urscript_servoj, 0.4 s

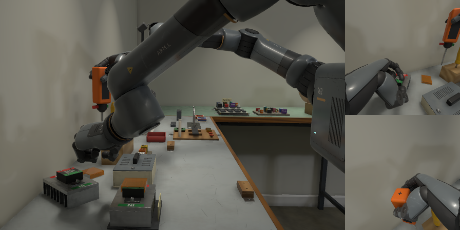R joints 110 69 -97 84 -103 37 -69, 739 -123 1128, 51 64 -58, 79 -62 1, 36, tips 17 17 124, 25 69 125, 6 69 124, -15 69 121. L joints 127 54 -141 92 -128 -7 -53, 665 95 955, 13 -61 -78, -99 -2 -15, 4, tips 17 -32 108, 25 -61 109, 6 -44 75, -13 -40 66. Torso joints 555. Base. Camera 418 770 1160, 11 -98 -15, -99 -11 1
servoj([1.9231, 1.2044, -1.6975, 1.4667, -1.8004, 0.6379, -1.1995]) # right
rq_move(160) # right
set_thumb([0.017, 0.017, 0.124]) # right
set_index([0.025, 0.069, 0.125]) # right
set_middle([0.006, 0.069, 0.124]) # right
set_ring([-0.015, 0.069, 0.121]) # right
servoj([2.2175, 0.9508, -2.4665, 1.5995, -2.2279, -0.1227, -0.9316]) # left
rq_move(243) # left
set_thumb([0.017, -0.032, 0.108]) # left
set_index([0.025, -0.061, 0.109]) # left
set_middle([0.006, -0.044, 0.075]) # left
set_ring([-0.013, -0.040, 0.066]) # left
set_torso([0.555])
set_base([0.000, 0.000, 0.0000])

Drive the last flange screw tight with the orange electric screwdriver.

servoj([1.9231, 1.2100, -1.6975, 1.4706, -1.7990, 0.6373, -1.2010]) # right
rq_move(200) # right
set_thumb([0.021, 0.057, 0.111]) # right
set_index([0.024, 0.049, 0.119]) # right
set_middle([0.006, 0.055, 0.119]) # right
set_ring([-0.017, 0.065, 0.120]) # right
servoj([1.8501, 1.2028, -1.9048, 1.8037, -2.3784, 0.4770, -0.8192]) # left
rq_move(244) # left
set_middle([0.006, -0.044, 0.074]) # left
